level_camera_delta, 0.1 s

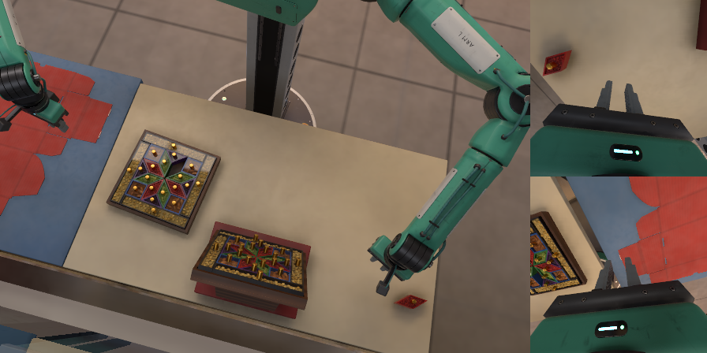R -514 986 487, 0 100 0, -91 0 42, 24. L 365 1053 131, -1 100 1, -73 -1 68, 24. Base. Camera 1139, 5 94 33, 100 -5 0

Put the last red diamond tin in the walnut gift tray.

R500500500 L541500465499504499500 B500500500
